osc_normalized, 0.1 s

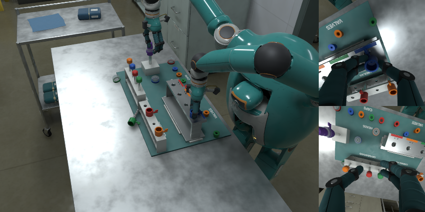R 293 -432 270, 0 0 -100, -2 100 0, 38, tips 0 -28 146, 12 27 147, -12 27 146. L 313 -108 134, 2 -1 -100, 68 74 1, 21, tips 0 21 145, 12 -16 145, -12 -19 145. Base. Camera 942 547 945, -43 -62 -65, -82 57 0

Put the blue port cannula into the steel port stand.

[0.000, 0.000, 0.000, 0.000, 0.000, 0.000, 0.39, 0.000, 0.000, 0.000, 0.000, 0.000, 0.000, 0.000, 0.000, 0.000, 0.000, 0.000, 0.000, 0.000, 0.000, 0.000, 0.90, 0.000, 0.000, 0.000, 0.000, 0.000, 0.000, 0.000, 0.000, 0.000, 0.000, 0.000, 0.000]
